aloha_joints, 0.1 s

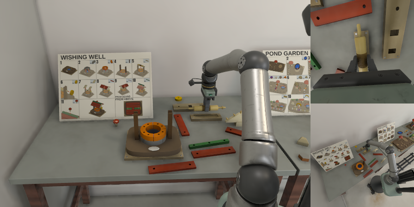R joints 75 43 23 77 -17 63 -78, 340 -536 966, 0 0 -100, 48 -88 0, 27. Torso joints 519. Camera 71 585 1611, 40 -78 -48, -89 -45 -1
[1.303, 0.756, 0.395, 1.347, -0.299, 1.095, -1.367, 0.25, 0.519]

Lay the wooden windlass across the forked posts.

[1.286, 0.689, 0.407, 1.380, -0.280, 1.129, -1.341, 0.15, 0.519]
